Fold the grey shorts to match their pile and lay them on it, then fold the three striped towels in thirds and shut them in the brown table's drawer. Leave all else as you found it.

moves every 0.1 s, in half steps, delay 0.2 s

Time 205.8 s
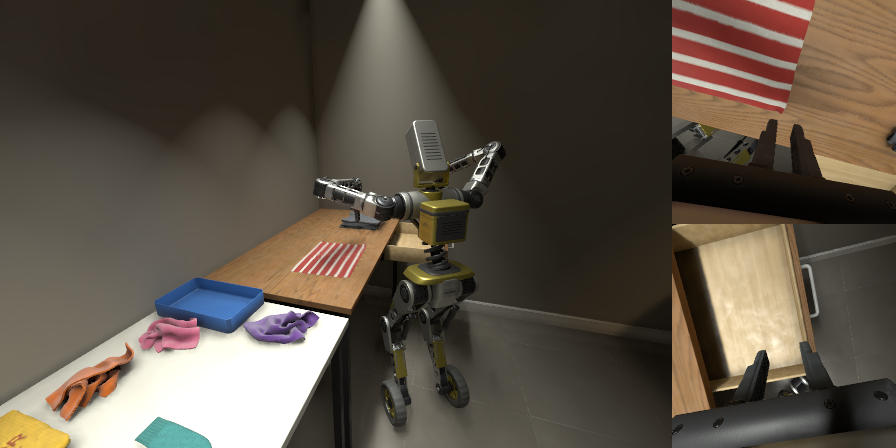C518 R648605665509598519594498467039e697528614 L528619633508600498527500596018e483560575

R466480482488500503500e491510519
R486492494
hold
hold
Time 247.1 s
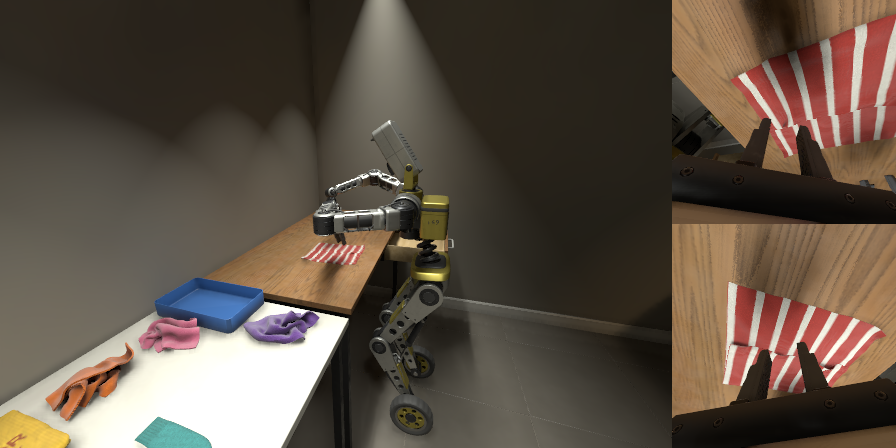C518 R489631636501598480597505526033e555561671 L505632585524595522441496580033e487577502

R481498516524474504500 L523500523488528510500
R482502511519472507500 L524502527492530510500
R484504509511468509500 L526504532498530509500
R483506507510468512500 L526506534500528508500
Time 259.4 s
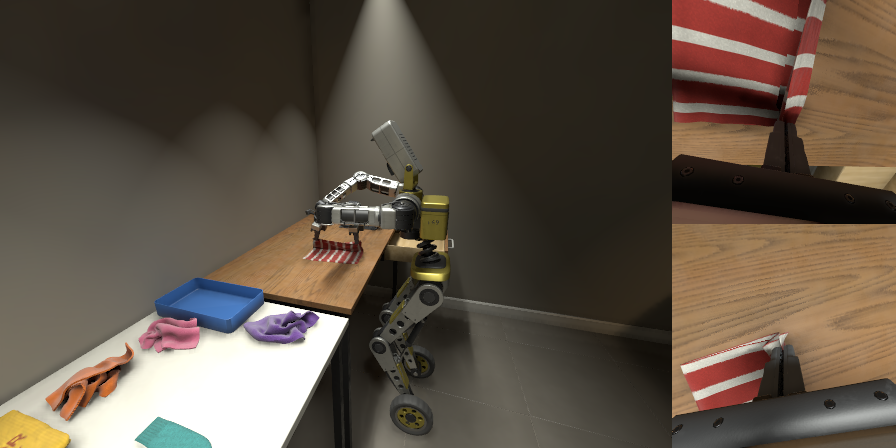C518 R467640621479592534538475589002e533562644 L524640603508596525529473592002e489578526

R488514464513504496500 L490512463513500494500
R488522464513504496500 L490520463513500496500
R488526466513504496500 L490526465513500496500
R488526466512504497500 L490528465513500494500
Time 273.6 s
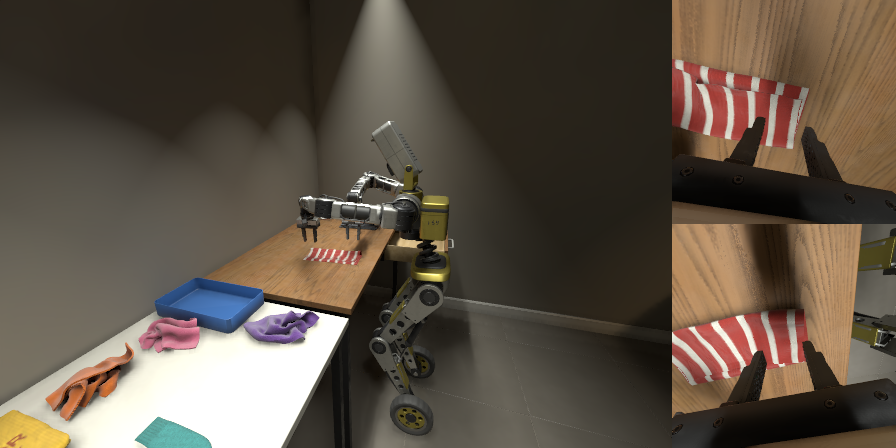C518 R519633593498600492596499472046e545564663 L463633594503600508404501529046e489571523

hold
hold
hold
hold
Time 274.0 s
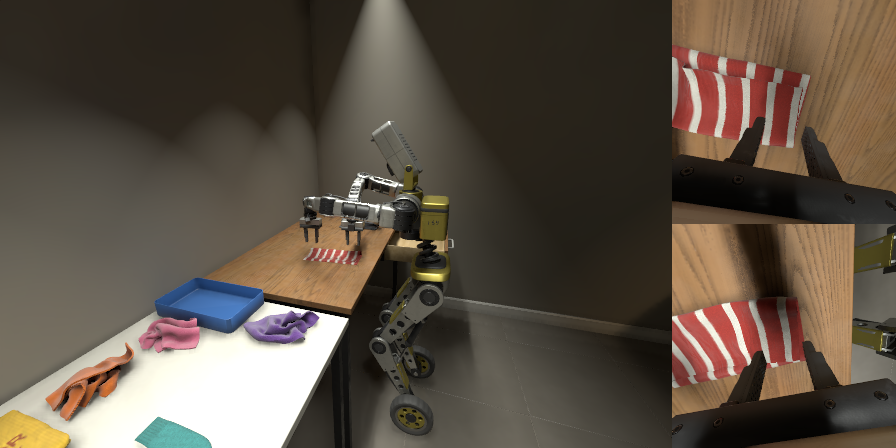C518 R518636586501600501596500471046e537564653 L464636600500600499404500529046e492572535

R498512499 L500512500
R498526499e495508497 L502526501
R496540499e492514494 L504542501500498500500
R493550498 L506550500
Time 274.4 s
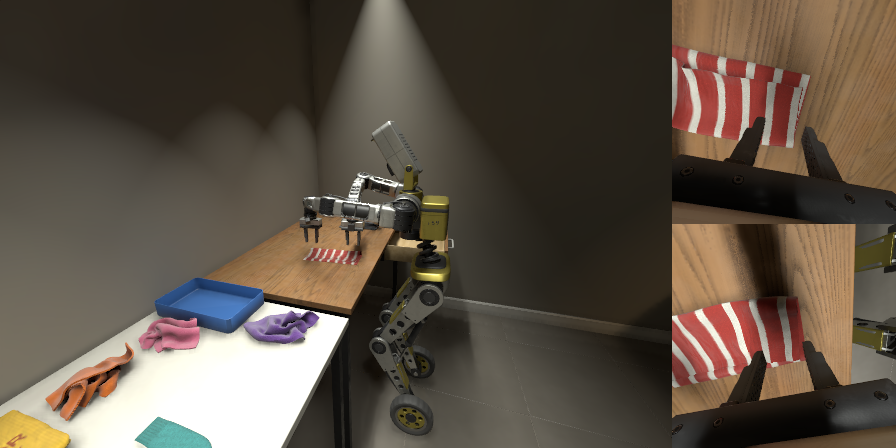C518 R518637586500600500596500471046e537564653 L464637600500600500404500529046e492573534

R493556498498500501500 L508556500
R493552498 L506552500
R496542499 L504542501
R498530499501500502500 L504530501
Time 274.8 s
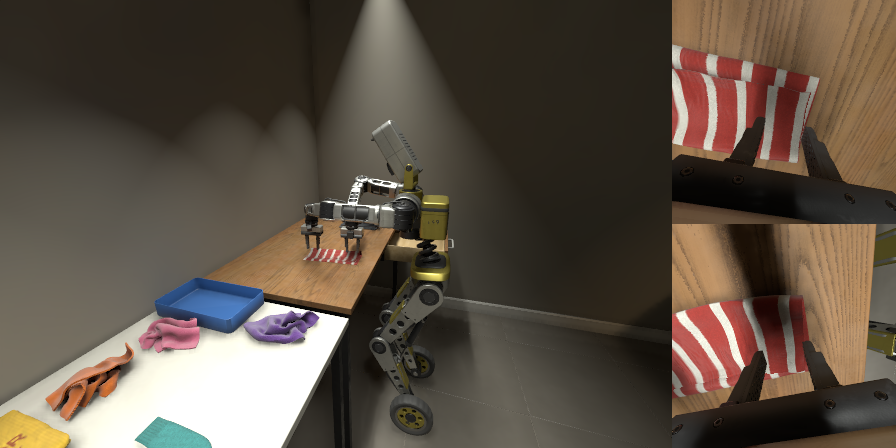C518 R517649585501600500596499471046e535571651 L465649600500600500404500529046e492579535

R498516501 L502516501
hold
R500500500
hold
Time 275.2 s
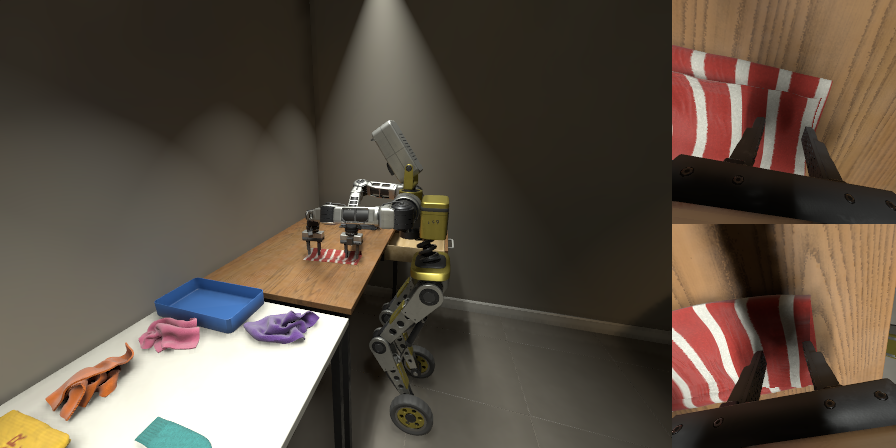C518 R516654585500600500596500471046e534573650 L466654600500600500404500529046e492581536

hold
R500502500 L500502500
R500504500 L500504500
R500506500
R500508500 L500502500
R500506500 L500504500
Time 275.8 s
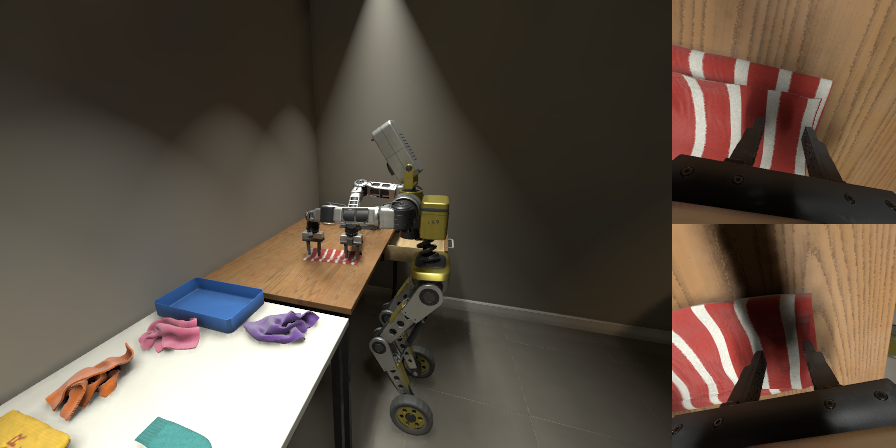C518 R516655585500600500596500471046e534574650 L466655600500600500404500529046e492582536

R500506500
hold
hold
hold
L500504500
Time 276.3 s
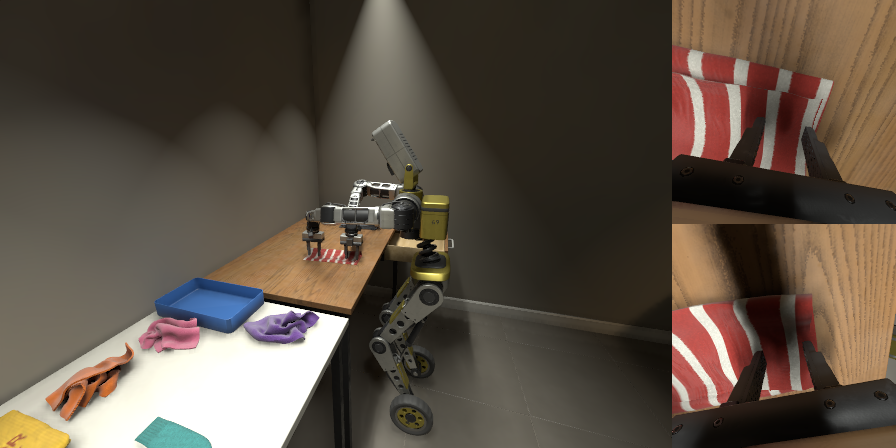C518 R516655585500600500596500471046e534574650 L466655601499600500404500529046e492582536

hold
R500504500 L500504500
L500506500
R500506500
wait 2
R496506501500500500490 L503504497501500498490
R488506503500500500490 L511506495501500498490
R481506505500500500490 L519506495499500498490
R477506508501500502490 L523506494498500499490
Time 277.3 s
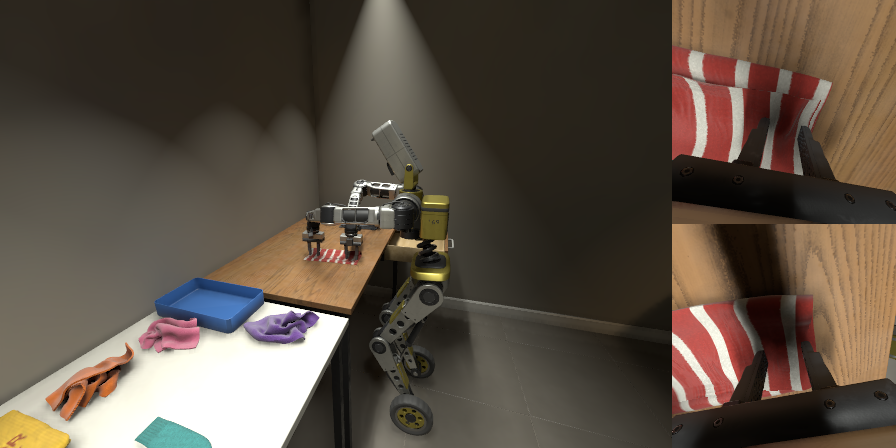C518 R516655585500600500596500472036e534574650 L466655600500600501404500528036e492582535

R481506507501500502490 L519506495499500498490
R487506506501502502490 L511506495499500498490
R493506504500502500490 L505508496499500498491
R495506504500500500491 L503508497499500498491
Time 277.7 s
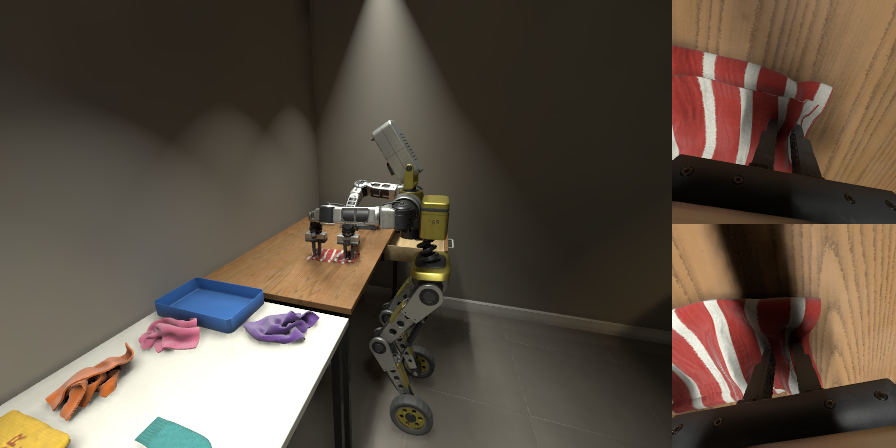C518 R512655586500600499596500471017e534574650 L470655599499600501404499529017e491581533

R496506501501500502493 L504506499499500498494
L504508499499500498494
L502508499499500498495
hold
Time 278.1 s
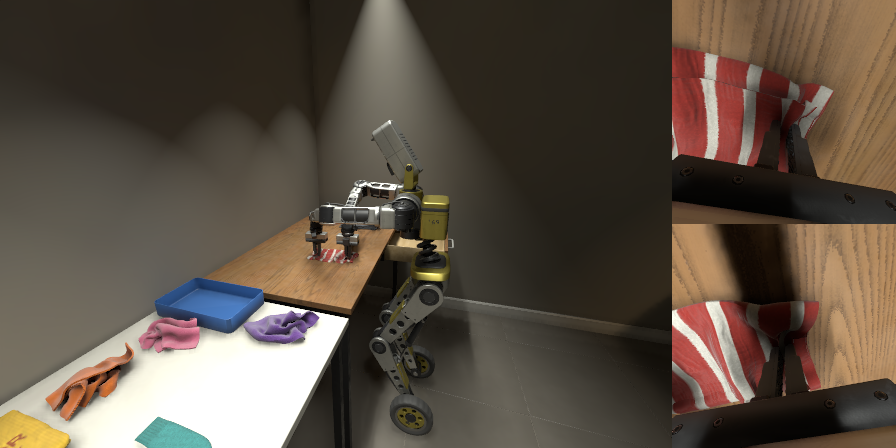C518 R512655586500600499596500471005e534575650 L470655599499600501404499528011e491581532

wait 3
R500502500 L502502499
R500494500 L502496499
R499486502500500500495 L501486498
R500478500 L501476498
R500474500 L500472500
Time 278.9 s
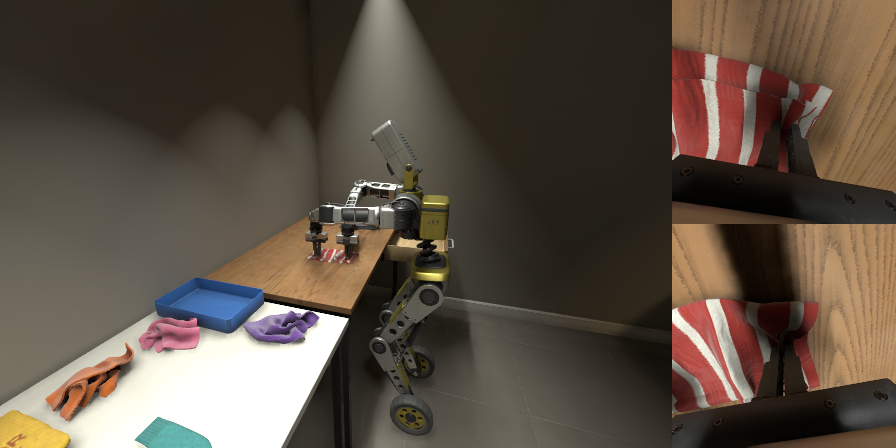C518 R512654587500600500596500471004e534574650 L470654599500600500404500528011e491581532

R500474500 L501476502
R500480500 L500482500
R500486500 L500486500
R500492500 L500492500
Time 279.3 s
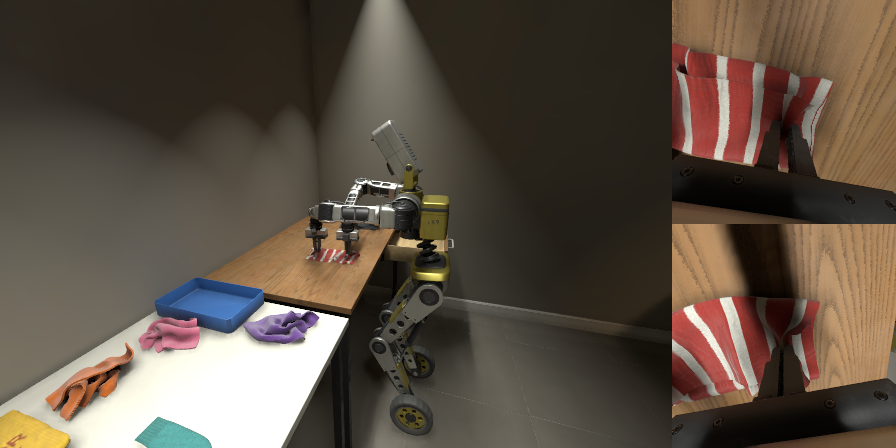C518 R512648587500600500596500471002e535571651 L471649599500600500404500528011e490577531

R500498500
hold
hold
R500508500 L500506500
R500514500 L500514500
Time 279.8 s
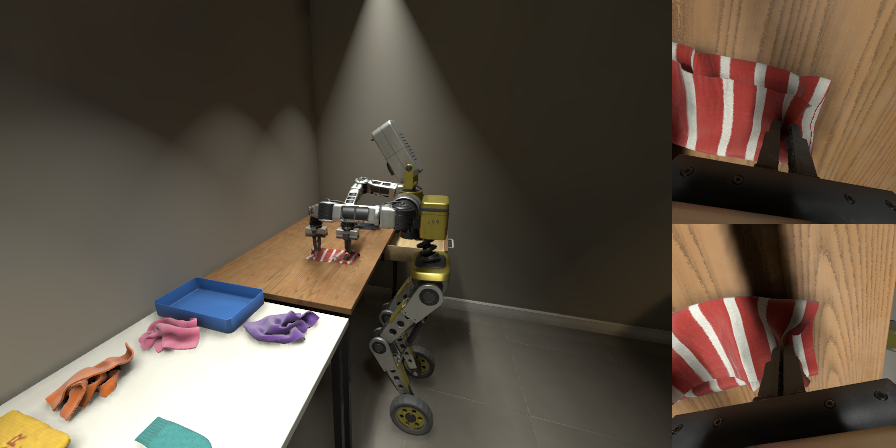C518 R511647587500600500596500471002e535570652 L471647599500600500404500528011e490577531

R500522500 L500522500
R500524500 L500526500
R500522500 L500522500
R500518500 L500516500
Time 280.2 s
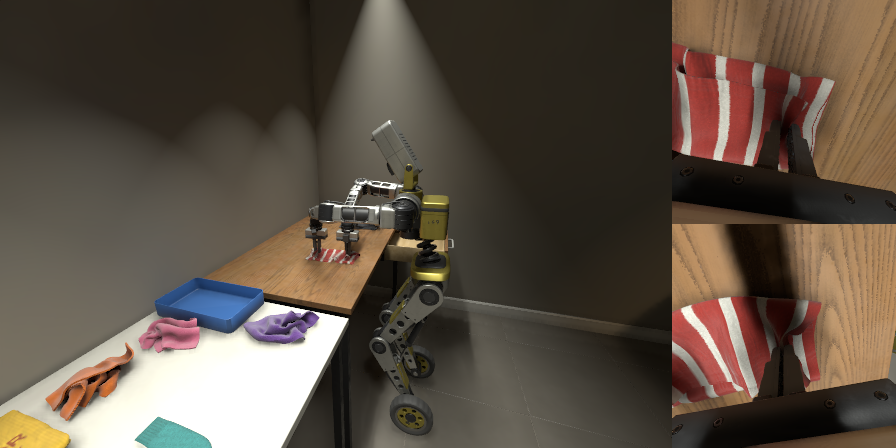C518 R512651587500600500596500471002e535572651 L471651599500600501404500528011e490578531

hold
L500506500
hold
hold
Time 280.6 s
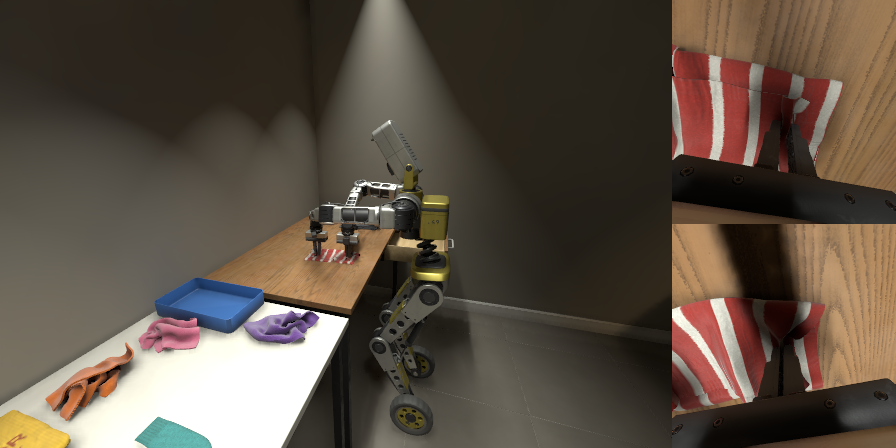C518 R512654587500600500596500471002e534574651 L471654599500600500404500528011e490580532

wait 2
R500502500 L500500500
R500504500 L500502500
R500504500
R500504500
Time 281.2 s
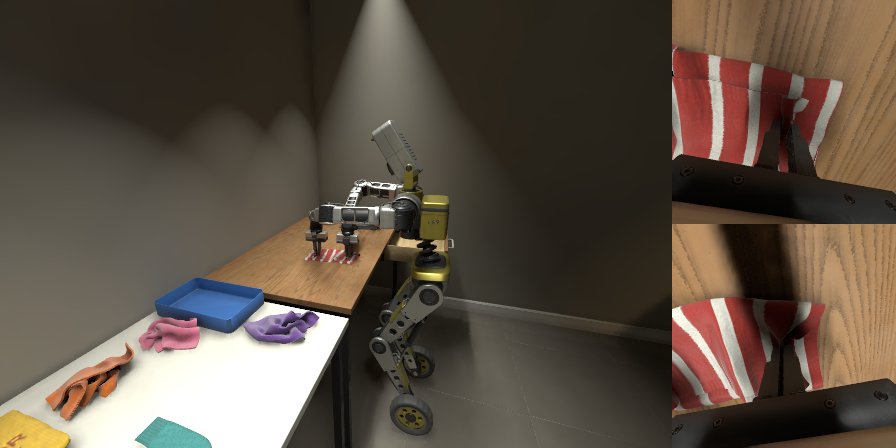C518 R512654587500600500596500471002e534574651 L471654599500600500404500528011e490580532

R500504500 L500502500
hold
hold
hold
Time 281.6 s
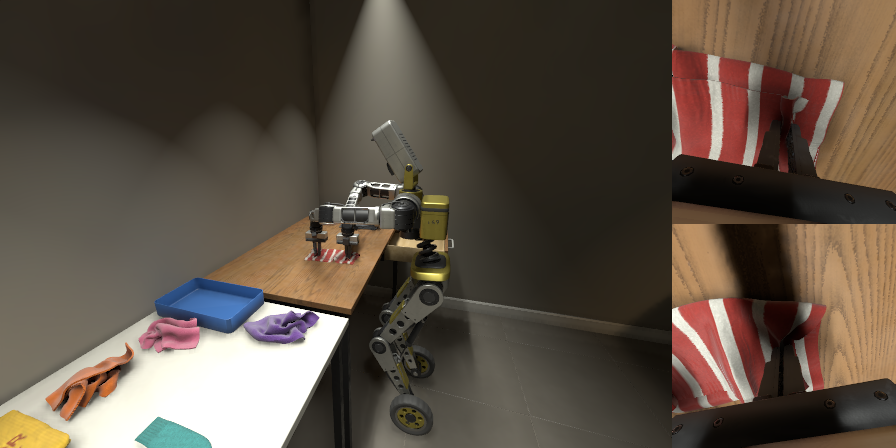C518 R512655587500600500596500471002e534575651 L471654599500600500404500528011e490580532

R500502500
R500504500 L500502500
R500504500
R500504500 L500502500
L500502500
R500504500
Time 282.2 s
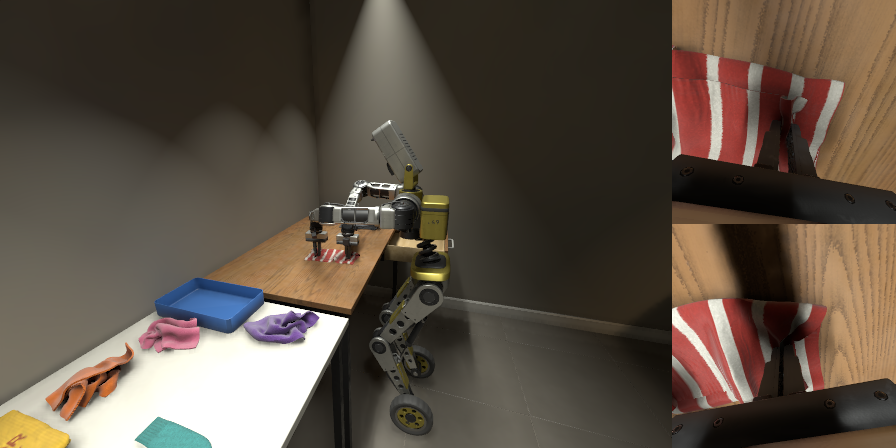C518 R512655587500600500596500471002e534575651 L471655599500600501404500528011e490581532

L500502500
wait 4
L500502500
hold
hold
R500502500
L500502500
R500504500
hold
hold
R500504500500500500532 L498502501500500500527
R500502500
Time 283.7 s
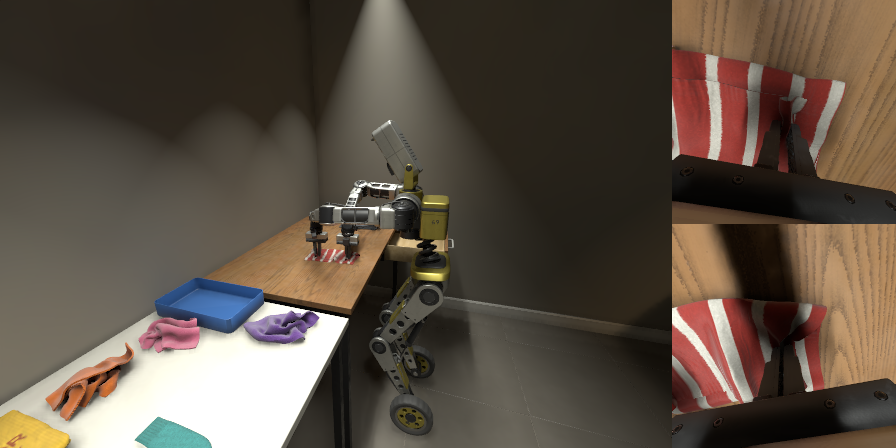C518 R512655587500600500596500471002e534575651 L471655599500600501404500528011e491581532

L500502500
hold
hold
R502504499
hold
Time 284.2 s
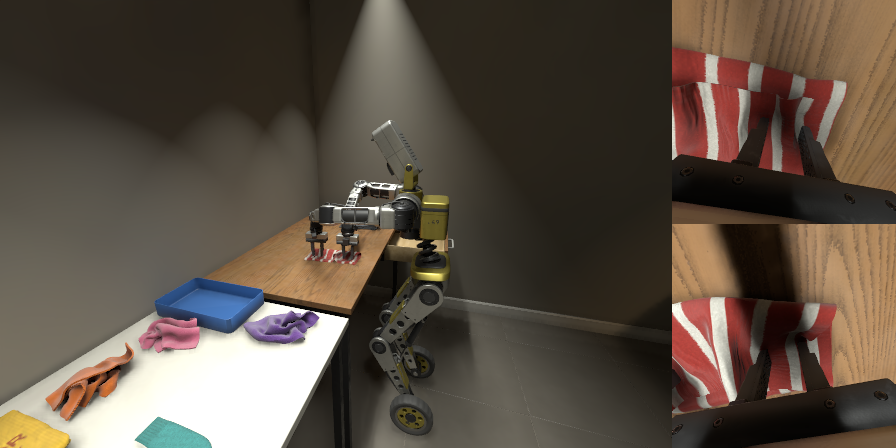C518 R511655587499600500596500471034e534575651 L471655599500600501404500528038e491581532

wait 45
R504502499 L496502501
R510502497 L492502502
R513504496 L488502503
R513504496 L485502504
R513504496 L485502504
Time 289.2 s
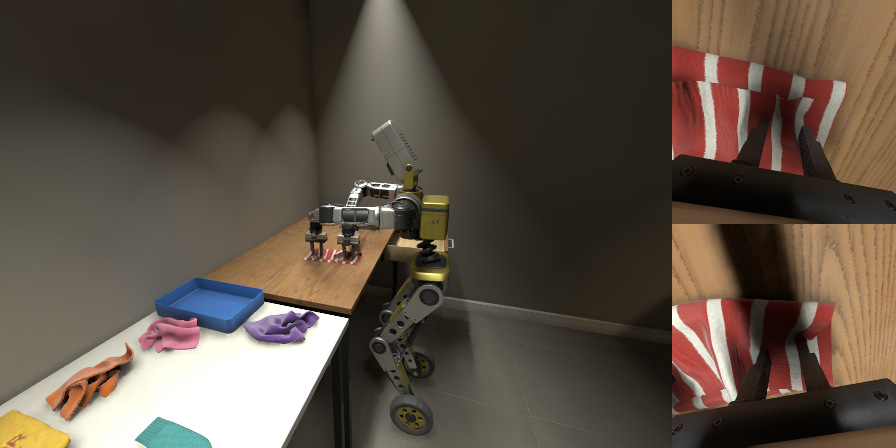C518 R513655586499600500596500471034e534575651 L470655599500600500404500528038e491581533

R513504496 L487502504
R512504499 L490502503
hold
hold
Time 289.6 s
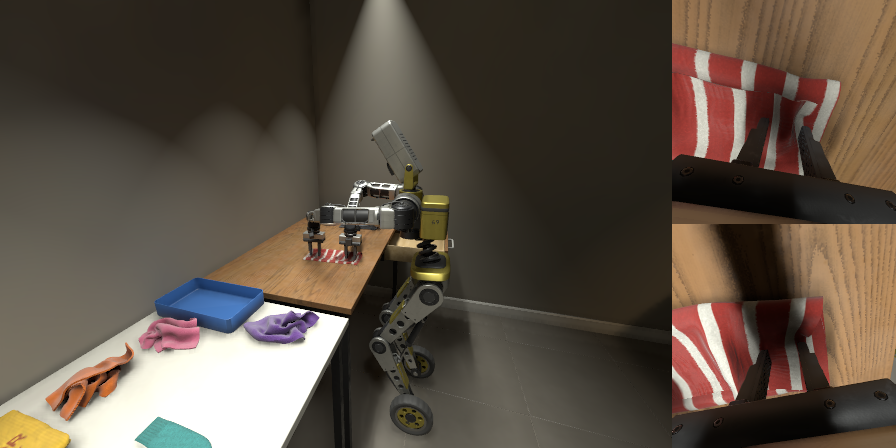C518 R515655585499600500596501471034e534575651 L467655600500600500404500528037e491582535

hold
R502478499 L496478499498500501500
R502456499501498498500 L496456499
R500464500 L500464500
hold
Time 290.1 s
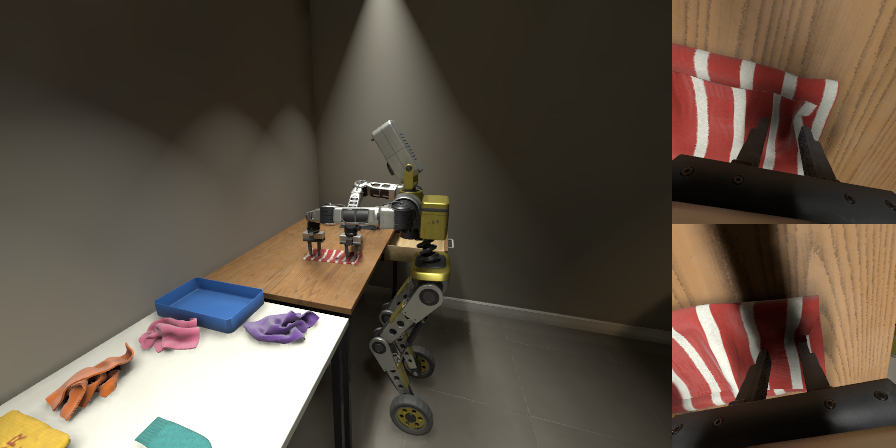C518 R516653585500600500596500471034e534574651 L467653600500600500404500528038e491581535

hold
hold
R501500502500494500530 L501498502500508500526
R501498502500484500500 L501498504500518500500
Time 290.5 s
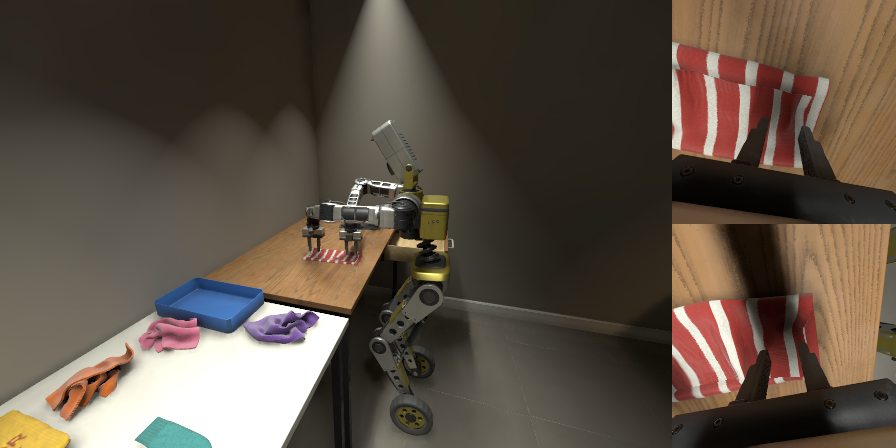C518 R516649585500600500596500472034e535571651 L466649600500600500404500528038e491579534

R501496504500474500500 L501496504500526500500
R501496504500468500500 L501496504500532500500
R501496504500466500500 L501496504500536500500
R501498504500464500500 L501498504500536500500
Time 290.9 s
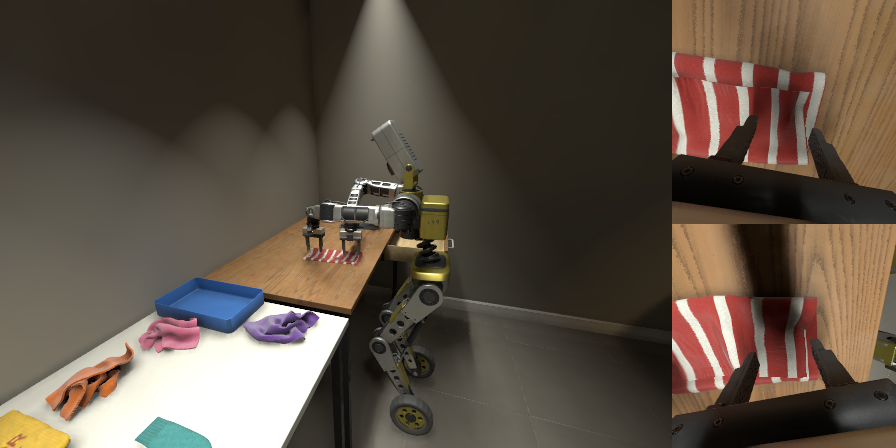C518 R516648586500600500599500486064e535571652 L467648601500600500409500542064e491578535

R501498504500464500500 L501498504500536500500
R501498502500466500500 L501498504500536500500
R501498502500466500500 L503498503500534500500
R501498504500464500500 L503498503500534500500
